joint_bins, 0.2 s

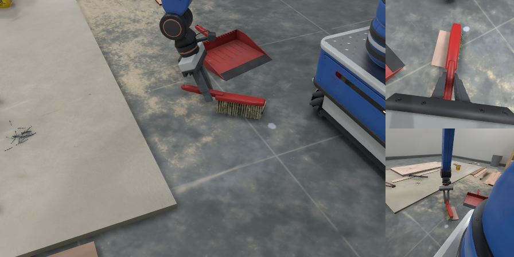R joints 39 67 106 -1 29 0, 694 -410 50, -30 23 -93, 61 79 0, 22. Camera 1173 649 880, -28 -71 -64, -92 38 -2

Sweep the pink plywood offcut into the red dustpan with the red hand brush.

142 127 128 116 128 123 24
